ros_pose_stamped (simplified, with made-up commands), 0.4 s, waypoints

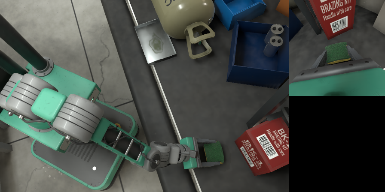R 690 165 24, 67 44 -60, 55 -83 0, 74. Camera 630 -42 1120, -26 26 -93, 88 45 -12
pose: {position: {x: 0.6899, y: 0.1646, z: 0.0242}, orientation: {x: -0.855, y: -0.258, z: -0.431, w: 0.127}}
gripper: {position: 0.0743}

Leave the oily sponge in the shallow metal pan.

pose: {position: {x: 0.6711, y: 0.1749, z: 0.0222}, orientation: {x: -0.856, y: -0.257, z: -0.429, w: 0.129}}
gripper: {position: 0.0720}
